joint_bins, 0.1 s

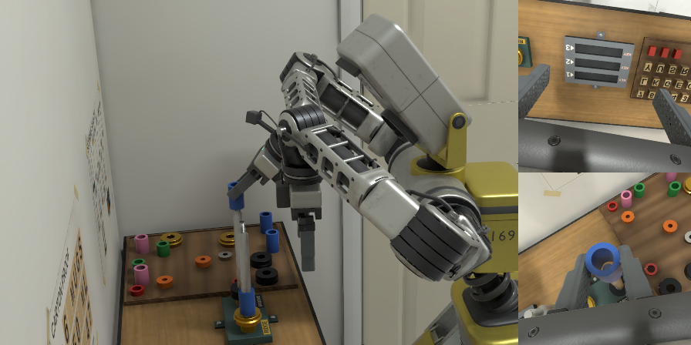R joints 125 29 -95 124 -102 96 105, 426 -97 285, 70 -17 -69, -23 -97 0, 31. L joints 146 59 -106 115 130 -107 58, 305 245 322, 0 0 -100, 0 100 0, 110. Torso joints 274. Base. Camera 363 1465 945, 1 -93 -37, -100 1 -5

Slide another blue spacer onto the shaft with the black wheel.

121 127 122 133 119 126 136 50 128 128 128 128 128 128 128 255 128 128 128 128
